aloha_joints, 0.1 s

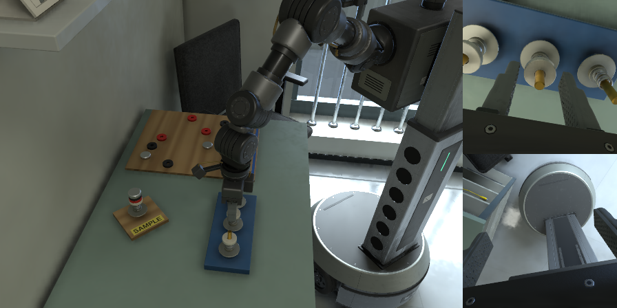R joints 140 -5 -93 112 -60 42 -142, 311 56 1075, 0 0 -100, 0 -100 0, 110. L joints 25 130 -114 92 -7 34 -58, -71 766 870, 0 0 -100, 78 -63 0, 44. Torso joints 637. Base. Camera -642 1152 1616, 64 -42 -64, -53 -85 2
[0.436, 2.266, -1.988, 1.602, -0.122, 0.586, -1.014, 0.40, 2.439, -0.085, -1.617, 1.959, -1.042, 0.731, -2.484, 1.00, 0.637, 0.000, 0.000, 0.000]

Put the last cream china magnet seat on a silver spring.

[0.392, 2.314, -1.944, 1.633, -0.130, 0.613, -1.008, 0.42, 2.439, -0.085, -1.617, 1.959, -1.042, 0.731, -2.484, 1.00, 0.637, 0.000, 0.000, 0.000]
